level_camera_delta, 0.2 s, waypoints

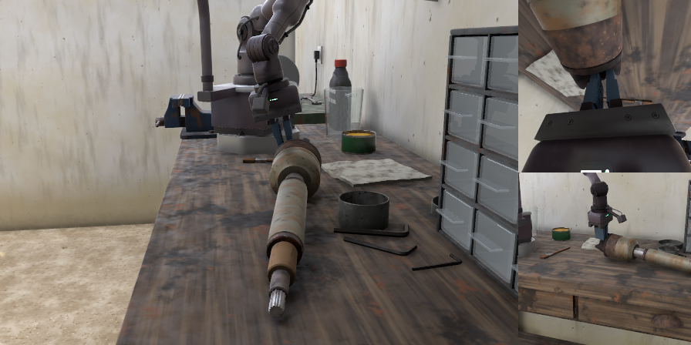R 47 190 1011, 22 97 6, -97 22 10, 9. Camera 1169, -1 25 97, 100 2 0

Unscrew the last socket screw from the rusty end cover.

R499500500499502483515
